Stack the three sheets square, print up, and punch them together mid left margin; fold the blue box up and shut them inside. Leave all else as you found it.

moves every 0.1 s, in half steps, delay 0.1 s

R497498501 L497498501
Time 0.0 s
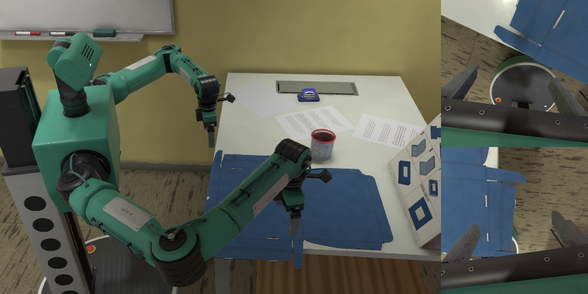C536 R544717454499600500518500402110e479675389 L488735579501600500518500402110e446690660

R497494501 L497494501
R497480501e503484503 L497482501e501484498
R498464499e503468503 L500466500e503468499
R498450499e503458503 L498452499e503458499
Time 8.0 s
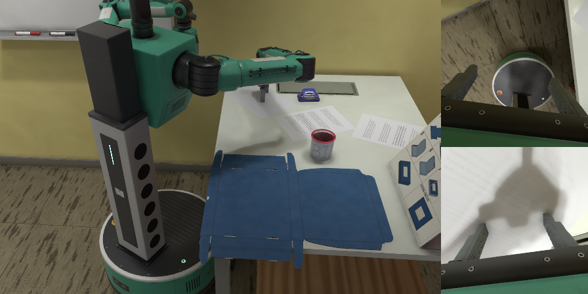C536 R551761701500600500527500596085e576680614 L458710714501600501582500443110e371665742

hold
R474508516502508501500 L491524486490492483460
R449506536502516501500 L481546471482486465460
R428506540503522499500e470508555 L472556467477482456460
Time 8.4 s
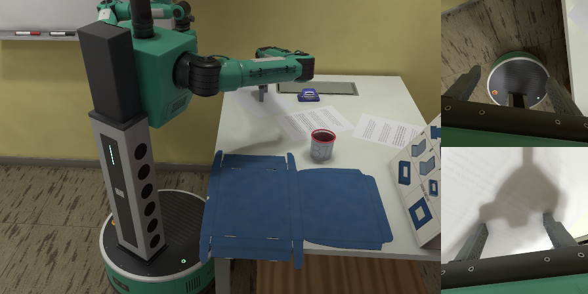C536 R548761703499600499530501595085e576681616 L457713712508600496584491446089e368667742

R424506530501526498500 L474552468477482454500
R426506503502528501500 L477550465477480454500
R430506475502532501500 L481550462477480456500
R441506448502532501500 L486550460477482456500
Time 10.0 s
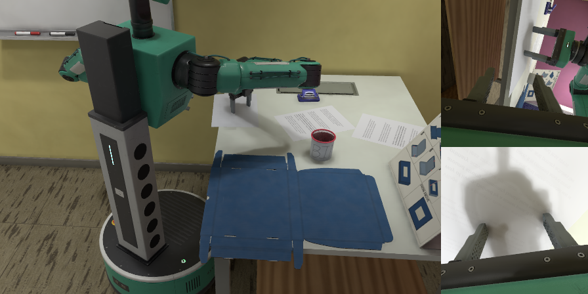C536 R521761671500600500578500563085e580683604 L465753674595530488529404495060e324720702

R494506457 L518528464496490479500
R496506477501504498500
hold
L500500500
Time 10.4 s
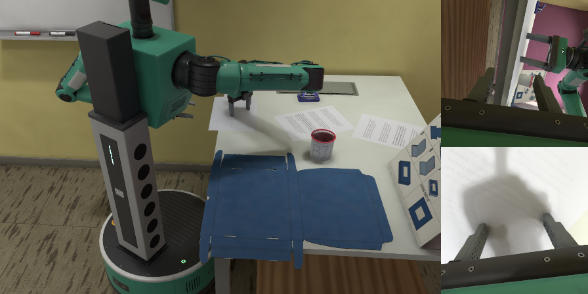C536 R520761665500600500581500559085e582683598 L468758669598518492518402498060e323735681

hold
R501482496
R501444498501500498525e508466497
R522418494503490503500e514450471
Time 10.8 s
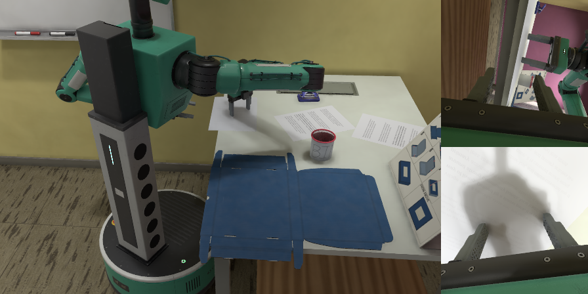C536 R520758664500600500580501559085e582683598 L468758669598518492518402499060e323736681

R555420485507474509500 L498498499501500498500
R582428479509464514500
R589432477509462514500
R589432477507462514500
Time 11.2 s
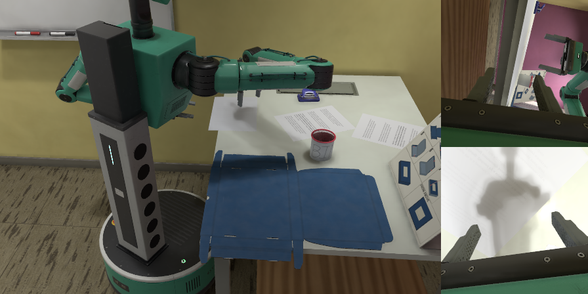C536 R532742662492600504568503574110e586673585 L468758669598517492517401498060e323736681

R588432479507462514500
R586432478509462516500
R587432476509462516500
R587432476509462514500e498482452
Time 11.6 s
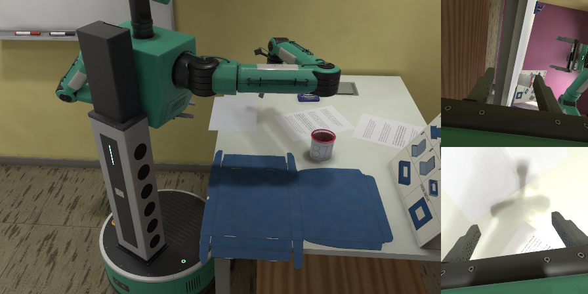C536 R551728658479598506544504590110e587669566 L468758669598517492517401498060e323736681

R587432476507462514500e495484468
R587432476507462514500e496484477
R585434476509462514500
R563448482506470511500
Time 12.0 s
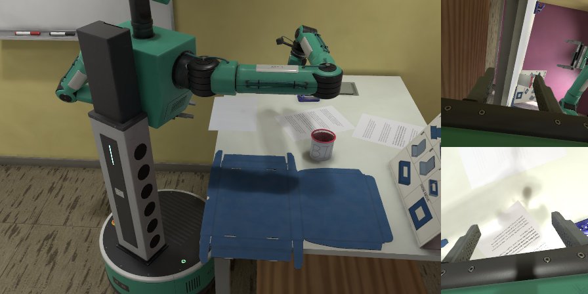C536 R569714653466594504518502598110e586666557 L468758669598517492517401498060e323736681

R527474491
R503494499500496500500
hold
L498498499500500500490
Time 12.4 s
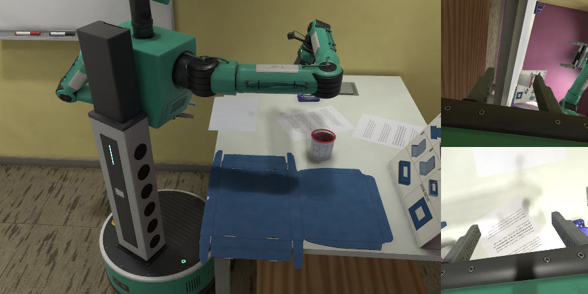C536 R576709652462593503508500600110e586665557 L468758669598517492517401498060e323736681

L514500497
L538500496
L554502494
L559502493
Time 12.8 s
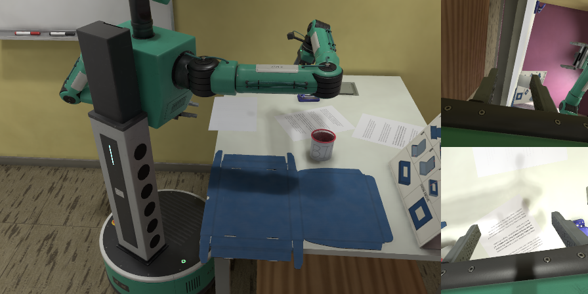C536 R576709652463593503508500600110e586665557 L473758668598517493517401498050e326738682

L557502492
L557498492
L556500494
L557498492e563522521
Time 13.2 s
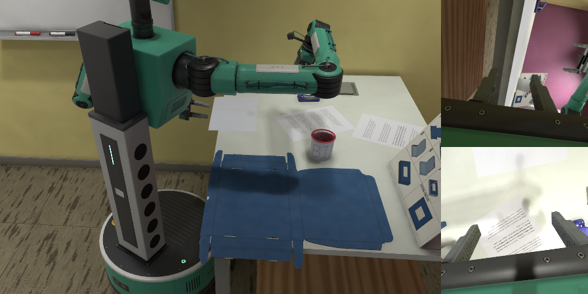C536 R576709652463593503508500600110e586665557 L486759667598517493517401498050e339746684

L541498495e548514519
L518498498e522504511
Le505500504
hold
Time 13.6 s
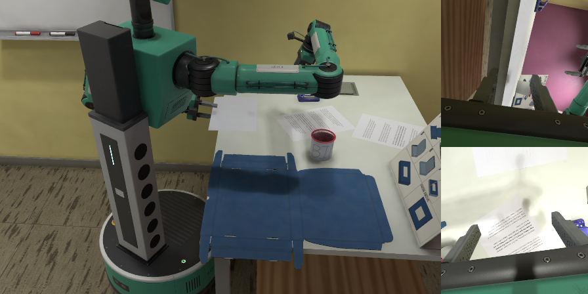C536 R576709652463593503508500600110e586665557 L493759667598517493517402498050e348749686

L496498499500502500460
L498498499500502500460
L498498499500500500460
L498498499500500500473
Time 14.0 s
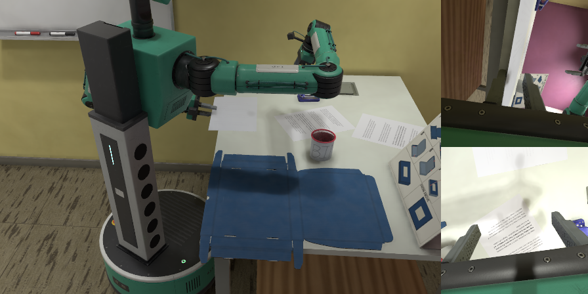C536 R576709652463593503508500600110e586665557 L493759667598518492517402498016e348749687

hold
hold
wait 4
L496498500
hold
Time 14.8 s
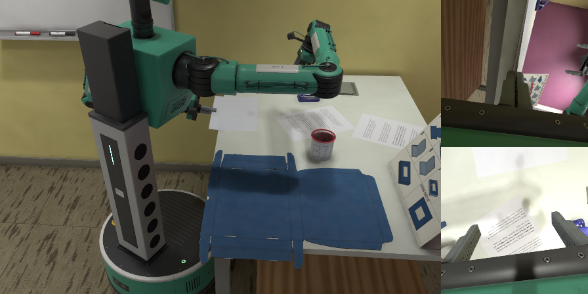C536 R576709652463593503508500600110e586665557 L493759667598518492518402498002e348749687

hold
R499500497499504497500 L498494499
R514512491496518488500 L502472501501500507500
R532524485493536476500 L504446500502500518500
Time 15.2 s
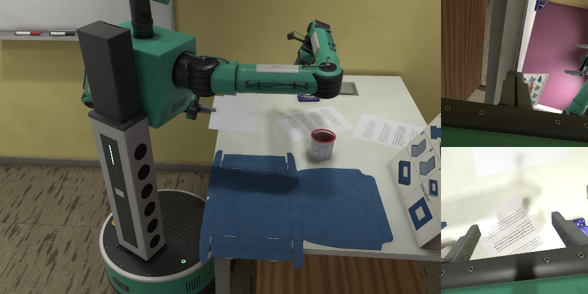C536 R576710651464593503510501599110e586665557 L492758667598518492518402498002e348749687

R540530479490544470500 L512434498503500531500
R541530478488546470500 L516434498503500542500
R541530478488546470500 L523432496503502546500
R541530478488546471500 L528430494504502549500
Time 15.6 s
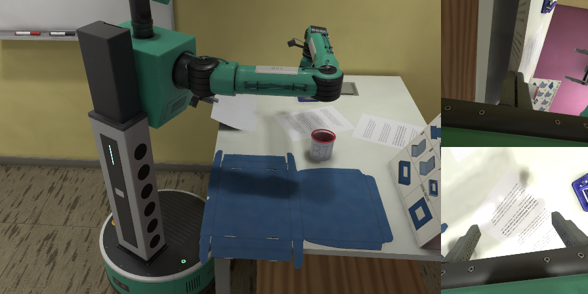C536 R585716647486599504541502591110e585665552 L495745667591541493541409497002e359743702

R542530476491548479500 L533436494504502549500
R545532475494552487500 L535440493504502549500
R548536472498554495500 L537444493504502549500
R547536474499554497500 L539446494506500550500
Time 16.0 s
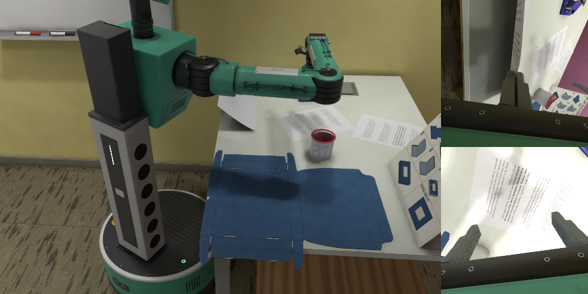C536 R594724642499600500571500570110e585666549 L503732666572569494569428495002e391735716

R548536472501556498500 L545448494506500550500
R545534475500552500500e499500493 L550452494504500549500e650414497
R528520483500532500500 L555454492504500549500e636392500
L559456493505500547500e620370501
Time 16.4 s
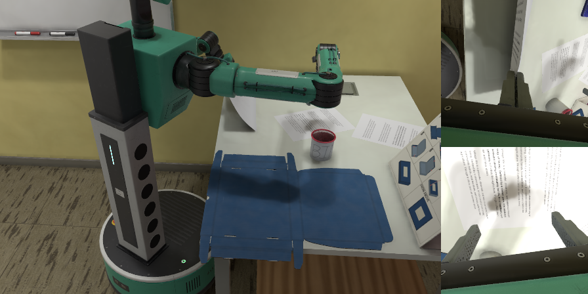C536 R605732637499600500592501539110e584667546 L513722665543590497590457493002e424719719

L559454493504500545500e607354495
L554446494503500542500e593344488
L538430496502500538500e573342484
L520422499503504531500e547348484
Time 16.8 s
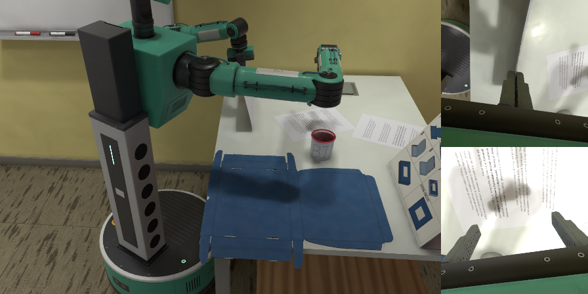C536 R605732637500600500593500537110e584667546 L526712664511599499599489492002e448689718

Re502498505 L499446513502528518500e511374500
L486476525500552504500e483420517
L477494532498564499500e471470525
L476496533500566500500
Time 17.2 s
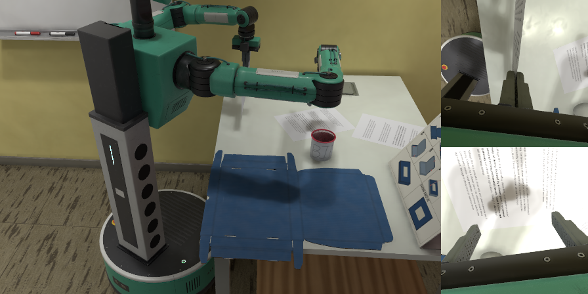C536 R605732637500600500593500537110e584667546 L526703667500600500595500468002e451663718

L477496532500566500500
L478498528500566500500
L477496530500566500500
R498498499 L477496530500566500500
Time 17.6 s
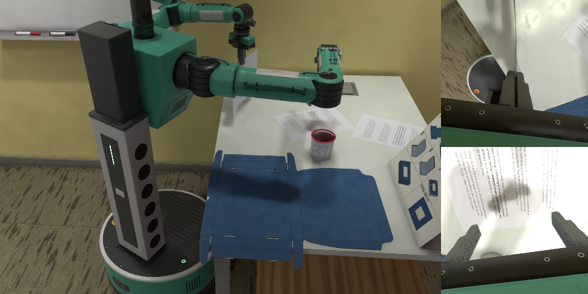C536 R605732637500600500593500537110e584667546 L521703674500600500569500428002e446663723

L477496532500566500500
L477496532499566502500
L477496532499566502500e474498518
L477496530500566500500
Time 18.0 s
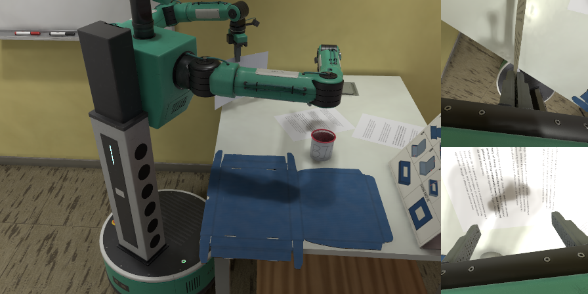C536 R605732637500600500593500537110e584667546 L517702680500600500528500404002e440664727

L475496531500566500500
L472496532500566500500e467486519
L471496534500566500500e465472518
L471496536500566500500e460480521
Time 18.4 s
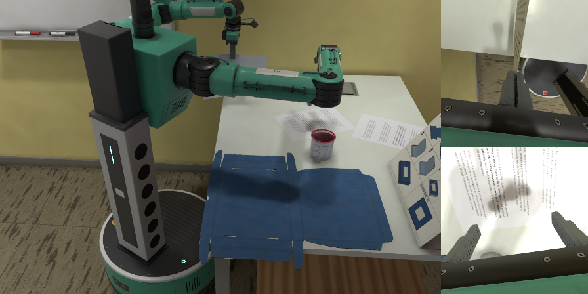C536 R605732637500600500593500537110e584667546 L512702687500600500480500402002e434663730

L469498535498568499500e460500521
L469498535498568499500
L466498536500566500500
L468498537500566500500
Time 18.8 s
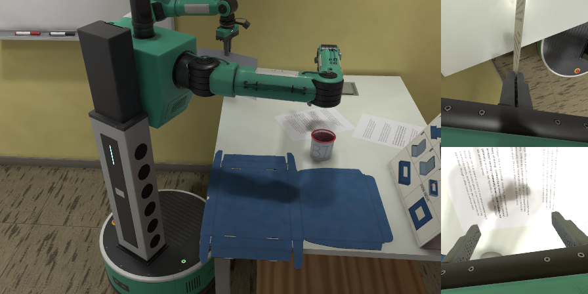C536 R605732637500600500593500537110e584667546 L506702695500600500436500423002e425661735

L467498534500566500500
L467498534500566500500
L467498534500566500500e463502513
L469498535498566499500
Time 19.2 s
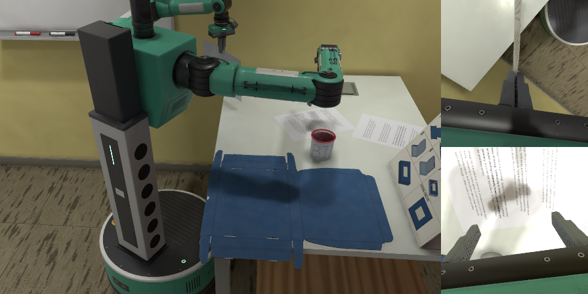C536 R605732637500600500593500537110e584667546 L500701702500600500408500461002e418663738

L469498535498566499500
L470498533500562500500
L479500520500540500500
L491498507500516500500
